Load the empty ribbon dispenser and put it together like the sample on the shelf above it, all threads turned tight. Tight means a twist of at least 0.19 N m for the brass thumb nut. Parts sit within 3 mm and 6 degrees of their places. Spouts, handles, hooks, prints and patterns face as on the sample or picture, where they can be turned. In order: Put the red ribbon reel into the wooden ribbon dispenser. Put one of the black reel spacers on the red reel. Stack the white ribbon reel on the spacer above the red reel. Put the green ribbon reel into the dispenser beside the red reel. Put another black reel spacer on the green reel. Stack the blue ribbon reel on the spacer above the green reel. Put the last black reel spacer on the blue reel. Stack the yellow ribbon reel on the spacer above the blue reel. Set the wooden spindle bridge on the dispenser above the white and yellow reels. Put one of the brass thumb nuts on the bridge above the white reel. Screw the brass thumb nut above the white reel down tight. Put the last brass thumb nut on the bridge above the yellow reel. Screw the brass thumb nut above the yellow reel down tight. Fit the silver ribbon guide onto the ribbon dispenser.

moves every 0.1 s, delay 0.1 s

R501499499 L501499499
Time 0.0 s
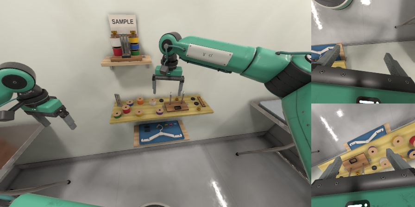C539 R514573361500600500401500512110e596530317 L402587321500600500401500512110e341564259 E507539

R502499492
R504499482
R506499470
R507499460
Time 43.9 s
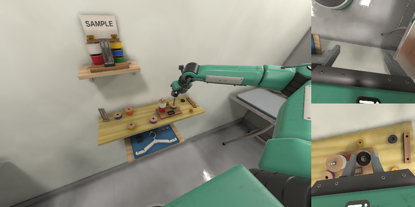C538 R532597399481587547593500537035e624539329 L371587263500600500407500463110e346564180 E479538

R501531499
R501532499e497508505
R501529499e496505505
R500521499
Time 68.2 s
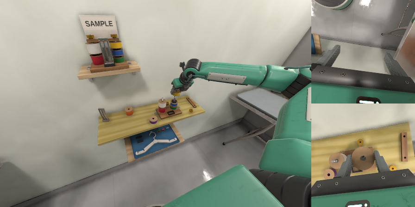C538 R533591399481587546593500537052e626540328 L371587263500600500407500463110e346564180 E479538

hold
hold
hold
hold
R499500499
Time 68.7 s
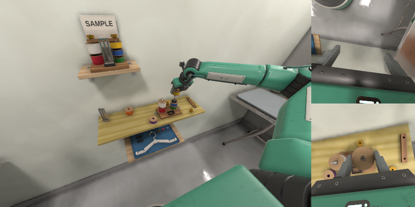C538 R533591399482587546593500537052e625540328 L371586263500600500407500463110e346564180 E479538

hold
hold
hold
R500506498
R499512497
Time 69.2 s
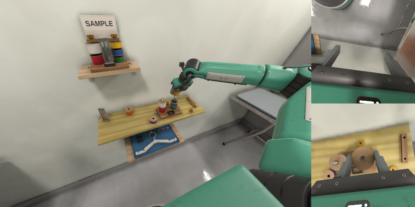C538 R532592399482587547593500537052e625540328 L371586263500600500407500463110e346564180 E479538

R499517498
R500519498
R500520499
R501520499
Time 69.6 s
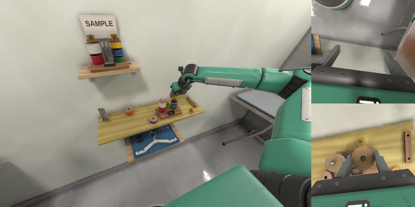C538 R532600398482587546593500537052e625543329 L371586263500600500407500463110e346564180 E479538

R500517499500500500497
R500512499e499502502
R500506499e499498501
hold
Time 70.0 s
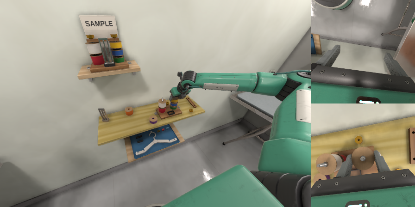C538 R532606399482587547593500537052e624544330 L371586263500600500407500463110e346564180 E479538

hold
hold
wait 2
R500501499500500500510
hold
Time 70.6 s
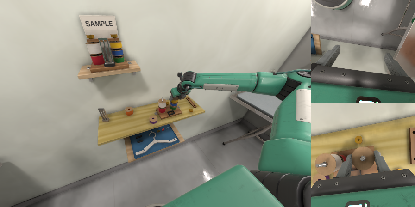C538 R532606399482586547593500537054e624544330 L371586263500600500407500463110e346564180 E479538

hold
R501498499
R503493496
R506485491
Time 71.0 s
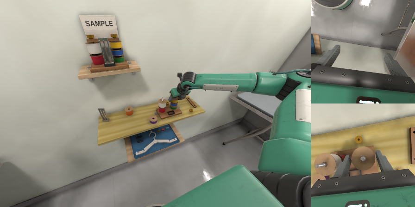C538 R532607398482587547593500537062e624544330 L371586263500600500407500463110e346564180 E479538

R515480486498500500500
R528480483496501500500
R539487488495503499500
R545499498494503498500
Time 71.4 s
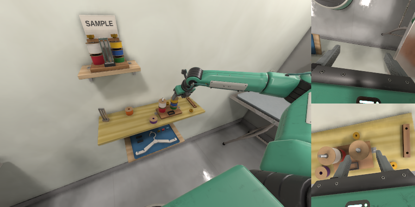C538 R541599393482588544593501536062e633546321 L371586263500600500407500463110e346564180 E479538

R545510509493503498500
R544517516493503498500e508507491
R539521520493503498500e502503498
R535523522494504497500e497501504
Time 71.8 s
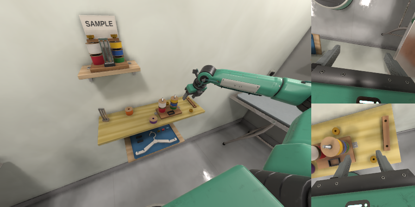C538 R559604398487593535595502531062e637550316 L371587264500600500407500463110e346564180 E479538

R529526523494504497500e493499509
R522526524495503498500
R514524522496502498500
R507519517497502498500
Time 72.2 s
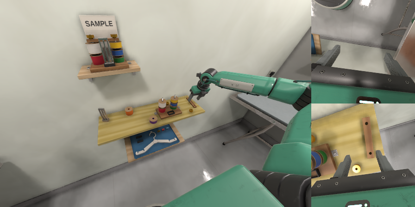C538 R571615408491596528596501526062e633550322 L371586263500600500407500463110e346564180 E479538

R502511509498502499500
R500504503
hold
hold
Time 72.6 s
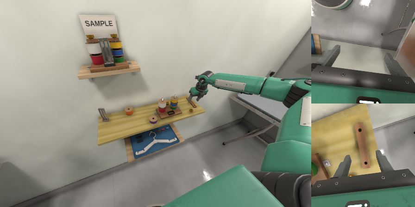C538 R572620412493597525597501525062e631549324 L371586263500600500407500463110e346564180 E479538

hold
R500507500500499500473
R501514501
R501516501
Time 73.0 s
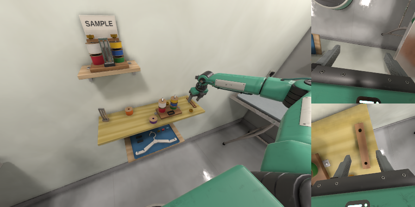C538 R572622412493597525597501525043e631550325 L371586263500600500407500463110e346564180 E479538

R501512500
R500507498
hold
hold
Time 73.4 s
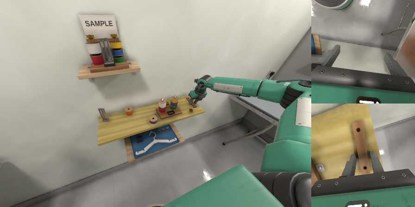C538 R572627412493597525597501525035e630551325 L371586263500600500407500463110e346564180 E479538

hold
hold
R501499500500500500483
hold
R500499499
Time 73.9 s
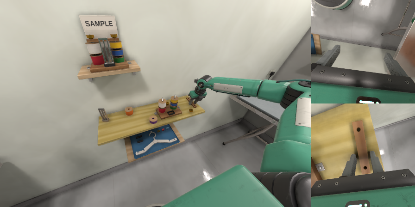C538 R572627412493597525597501525022e630551325 L371586263500600500407500463110e346564180 E479538

hold
R499497499
R497486498500500500496
R494475497500498500500
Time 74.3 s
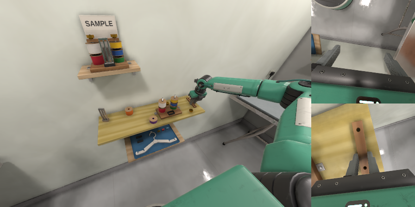C538 R571625412493597525597501525022e630551325 L371586263500600500407500463110e346564180 E479538

R490473495499492499500
R487476494498486498500
R485478494498483498500e493491506
R486481494498482498500e493489505
